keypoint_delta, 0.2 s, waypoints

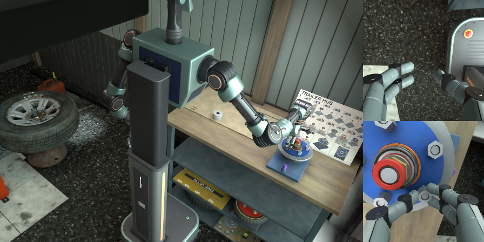R 629 1048 1168, -4 100 -7, -38 -8 -92, 10, tips 0 -14 145, 12 13 147, -12 13 146. L -233 1369 1434, -11 99 6, 73 12 -67, 30, tips 0 24 145, 12 -23 147, -12 -23 147. Base. Camera 2028, 4 62 79, 100 -6 0

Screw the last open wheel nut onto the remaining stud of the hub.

R498497501498499495504500502t500500500 L500500500504500497497499503t500500500i500500500m500500500 B500500500
